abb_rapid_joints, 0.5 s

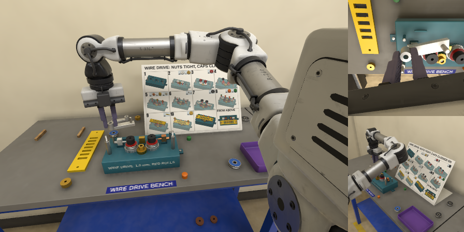R joints 9 108 -88 96 -72 90 74, 634 338 137, 1 0 -100, 23 -97 0, 18. Torso joints 604. Base. Camera 143 184 412, 88 -9 -47, -11 -99 -1
MoveAbsJ [9.3,108.4,-87.9,96.4,-71.8,89.9,74.1], vmax, fine, tool0;
g_MoveTo 18.5;
Set_torso [604.5];
Set_base [0.0,0.0,0.0];

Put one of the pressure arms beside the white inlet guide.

MoveAbsJ [8.5,108.0,-90.0,94.9,-72.6,88.3,85.6], vmax, fine, tool0;
g_MoveTo 0.0;
Set_base [0.0,-0.1,0.0];
